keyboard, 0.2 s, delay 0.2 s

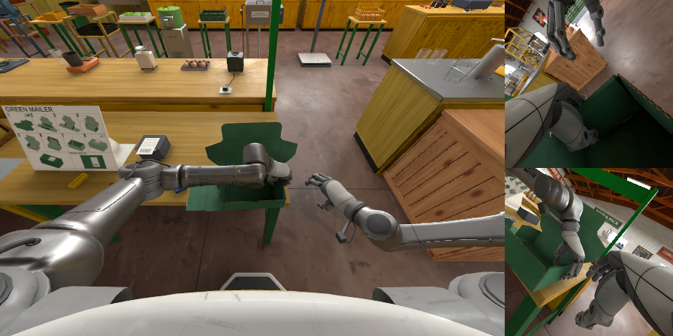R 231 552 312, -19 88 45, -35 -48 80, 71, tips 11 7 134, 25 94 135, 6 94 135, -11 95 131. L 113 625 407, -2 99 17, -100 0 -8, 22, tips 16 -32 133, 25 -70 134, 6 -71 134, -11 -71 131. Base. Head 0 52. Camera 1462, 0 78 62, 100 0 0

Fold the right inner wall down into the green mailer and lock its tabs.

L> d2 x17 thumb 0 -4 -2 index 1 3 -1 middle 0 2 0
